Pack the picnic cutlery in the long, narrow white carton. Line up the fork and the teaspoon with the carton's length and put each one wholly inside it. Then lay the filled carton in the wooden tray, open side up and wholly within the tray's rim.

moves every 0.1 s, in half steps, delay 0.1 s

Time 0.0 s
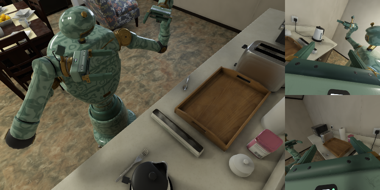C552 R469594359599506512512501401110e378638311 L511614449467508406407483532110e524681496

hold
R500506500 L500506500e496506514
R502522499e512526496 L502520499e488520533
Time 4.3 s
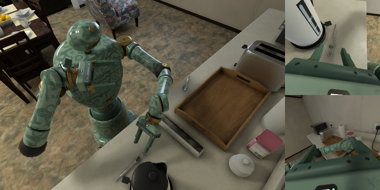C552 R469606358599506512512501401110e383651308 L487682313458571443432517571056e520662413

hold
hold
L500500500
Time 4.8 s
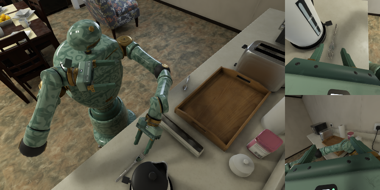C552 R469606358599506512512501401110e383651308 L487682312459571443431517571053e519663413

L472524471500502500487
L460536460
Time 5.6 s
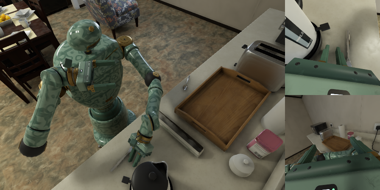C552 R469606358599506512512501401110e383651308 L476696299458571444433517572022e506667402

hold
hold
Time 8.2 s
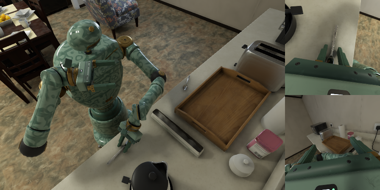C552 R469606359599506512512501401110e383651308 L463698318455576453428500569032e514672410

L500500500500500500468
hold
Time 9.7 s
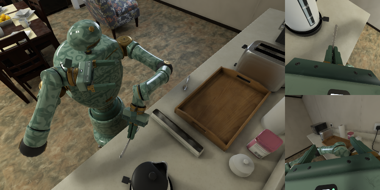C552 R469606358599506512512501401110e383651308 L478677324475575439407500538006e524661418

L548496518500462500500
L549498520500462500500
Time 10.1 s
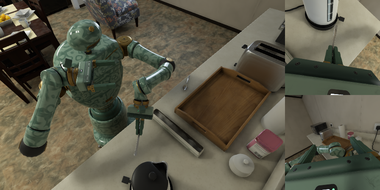C552 R469606358599506512512501401110e383651308 L487676327490575435401500515006e527660422

L547498521500462500500
L547498521500464500500
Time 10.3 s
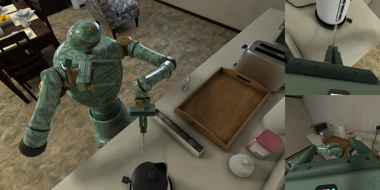C552 R469606359599506512512501401110e383651308 L494676330502575434400500497006e529658425

L547500524501464502500e511476517
L547500524501462502500e511466517
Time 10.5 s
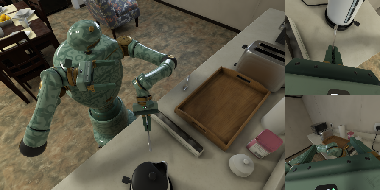C552 R469606358599506512512501401110e383651308 L499676332510575435401500484006e531656427

L547498524500462500500e509460518
L546500522500464500500e507458515
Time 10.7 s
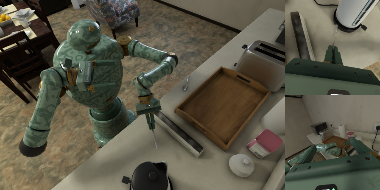C552 R469606359599506512512501401110e383651308 L504676334519575437405499470006e532652429

L547500524500462500500e504460512
L548502525500462500500e503458513
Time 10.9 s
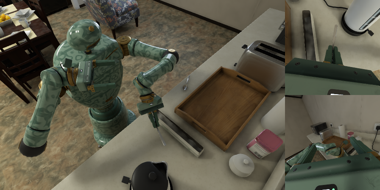C552 R469606359599506512512501401110e383652308 L509677337527575440409499458006e532648430

L547502527500464500500e500462510
L548504528500466500500e501464514
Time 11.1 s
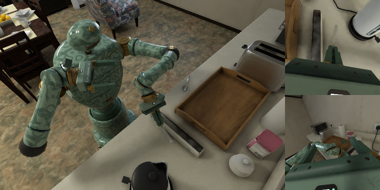C552 R469606358599506512512501401110e383651308 L514677339535575444416499446006e533644432

L552512527500474500500e504472517
L547520524500484500500e509486524
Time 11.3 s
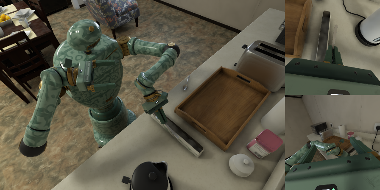C552 R469606359599506512512501401110e383651308 L519678342542575449423499436006e533641434

L528528516501492502500e507506512
L511522507
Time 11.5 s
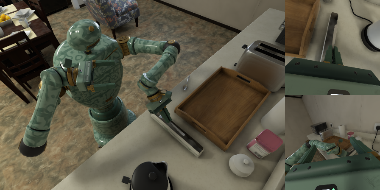C552 R469606359599506512512501401110e383651308 L524680344544575451426499432006e534641436

L502512503
hold
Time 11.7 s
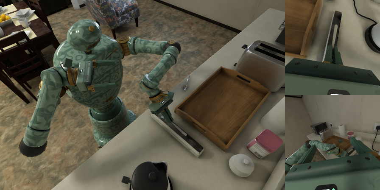C552 R469606358599506512512501401110e383651308 L525683345544575451427499432006e535642436

hold
hold
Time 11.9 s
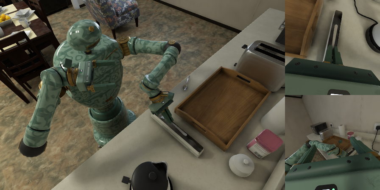C552 R469606359599506512512501401110e383651308 L525683345544575451427499432006e535642436

L500506500504502502500
L501514502508504504500
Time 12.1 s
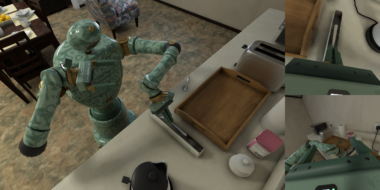C552 R469606359599506512512501401110e383651308 L525683345544576452426500432006e535643436

L501524502512504508500
L501530502514502512500
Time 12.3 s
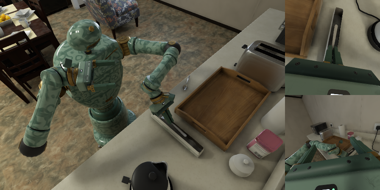C552 R469606359599506512512501401110e383651308 L525686345541579455425500433006e534644435

L500530500513500513500
L500526500512500511500
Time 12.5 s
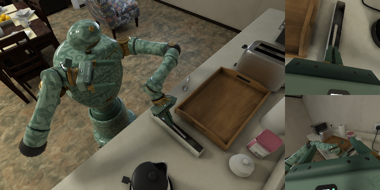C552 R469606359599506512512501401110e383651308 L526689345538582458425501434006e534644435

L500518500508500507500
L500510500505500503510
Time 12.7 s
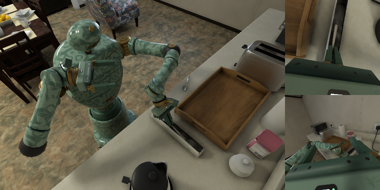C552 R469606358599506512512501401110e383651308 L526691345535586461425500434006e534646434

L498504501501500502506
L498500501501500502500
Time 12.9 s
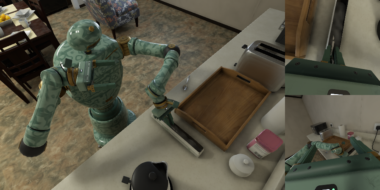C552 R469606358599506512512501401110e383651308 L525692345534586463425500434014e534646433

hold
hold
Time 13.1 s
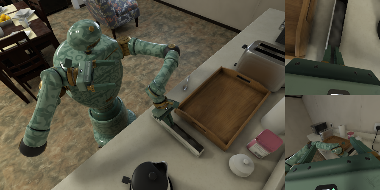C552 R469606359599506512512501401110e383651308 L525692345533587463425500434012e534646433

hold
L498466501
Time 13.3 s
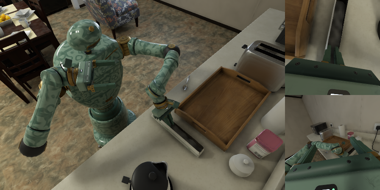C552 R469606358599506512512501401110e383651308 L525692345533587463425500434012e534646433

L501432507
L510416528499506498500
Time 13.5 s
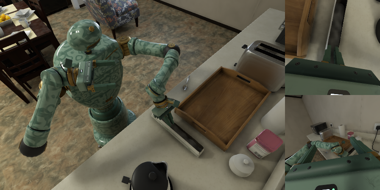C552 R469606358599506512512501401110e383651308 L526688345533587463425500434012e534645433

L521424552499514498500
L531448575498524497500
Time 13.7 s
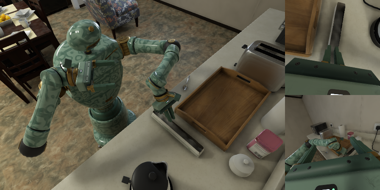C552 R469606358599506512512501401110e383651308 L528678350532586461422501437012e535638440

L539472587496532498511
L541490593496538498500
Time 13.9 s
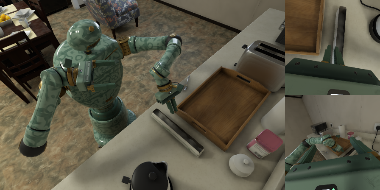C552 R469606359599506512512501401110e383652308 L532674359528585456416500446014e539639451

L540498596496540498520
L538500595498540497500
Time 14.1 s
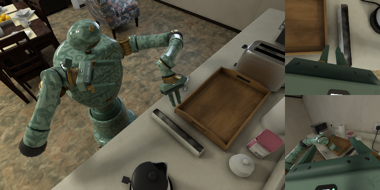C552 R469606359599506512512501401110e383652308 L535674366524584452410500456033e540640458

L538500595496538498511
L539500594496538498500
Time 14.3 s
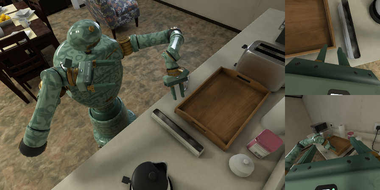C552 R469606359599506512512501401110e383652308 L540674379516583447404500472045e541645478

L540500596496540498511
L538502595496540498500
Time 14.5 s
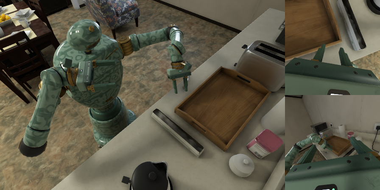C552 R469606359599506512512501401110e383652308 L543674386510583444401501483055e540647484

L538502595494538499500
L538504595496538501500
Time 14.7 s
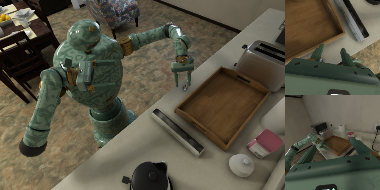C552 R469606359599506512512501401110e383651308 L548674399500581441400501501056e535650499

L538504595497540500500
L536510597497540500500
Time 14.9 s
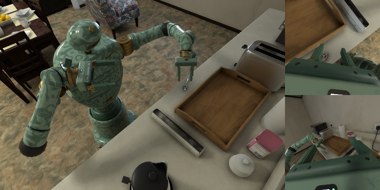C552 R469606359599506512512501401110e383651308 L551674406494580440401500511056e533651503

L536514597497538500500
L536522594497532500500
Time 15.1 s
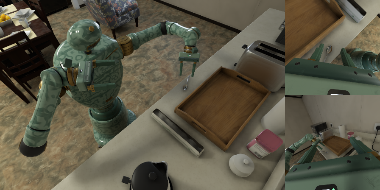C552 R469606359599506512512501401110e383651308 L556676419483579441404500528056e529652511

L535526585498524501500
L528528567500514500500
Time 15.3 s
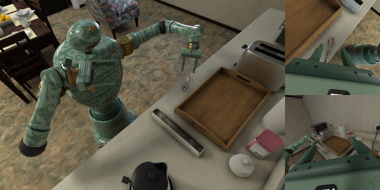C552 R469606359599506512512501401110e383651308 L560678428477578441407500537056e527653514

L521526545
L510516523
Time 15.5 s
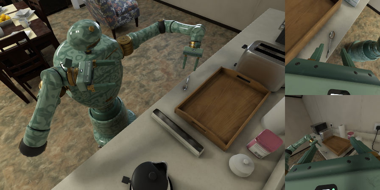C552 R469606359599506512512501401110e383651308 L562681433476578442408501539056e525653516

hold
hold
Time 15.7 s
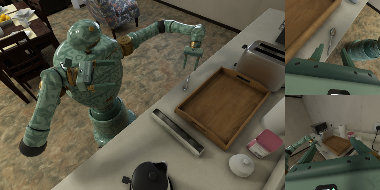C552 R469606359599506512512501401110e383651308 L563682434476578442408501539056e525653516

hold
hold
L494514479500502500492
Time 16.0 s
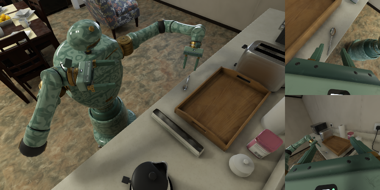C552 R469606359599506512512501401110e383651308 L563682434476578442408501539056e525653516

L488530459500502500482
L483542447501502502500
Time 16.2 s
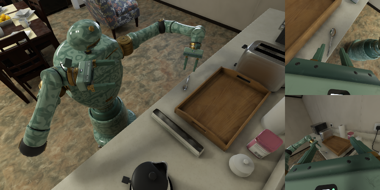C552 R469606359599506512512501401110e383651308 L562684431476578442408501540038e526653516

L483544447501502502493
L485542456500502500500
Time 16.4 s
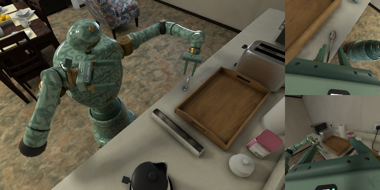C552 R469606359599506512512501401110e383651308 L560689426475578443409500540031e527654513

L489538468
L493532478
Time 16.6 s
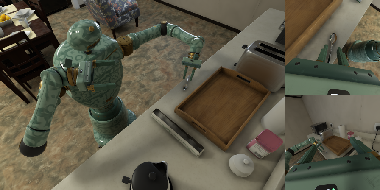C552 R469606359599506512512501401110e383651308 L558694420474578443409500541031e530655510

L494524487
L495512494
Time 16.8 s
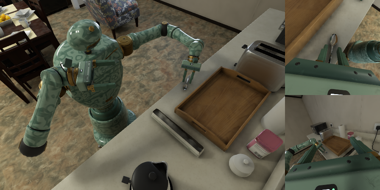C552 R469606359599506512512501401110e383651308 L558697419474578443409500541031e530655510

L497504500
hold
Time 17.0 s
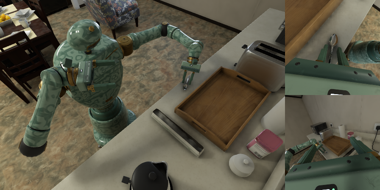C552 R469606359599506512512501401110e383651308 L558698418474578443409500541031e530655509

hold
L500498500500500500469
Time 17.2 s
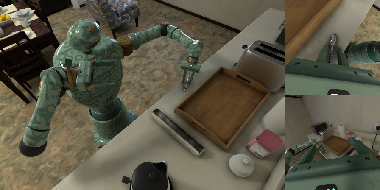C552 R469606359599506512512501401110e383651308 L558698419474578443409500541031e530655510

hold
hold
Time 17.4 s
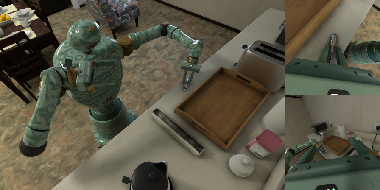C552 R469606359599506512512501401110e383651308 L558698419474578443409500541005e530655509

hold
L500494500
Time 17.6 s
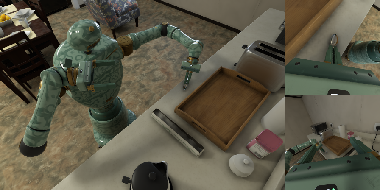C552 R469606359599506512512501401110e383651308 L558698419474578443409500541004e530655509

L499466498
L498436494
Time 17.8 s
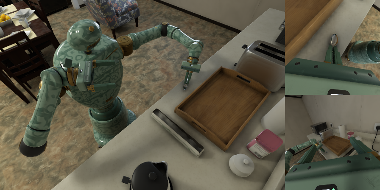C552 R469606359599506512512501401110e383651308 L558695418474578443409500541004e530655509

L491418476500496500500
L488414453500490500500e519480469
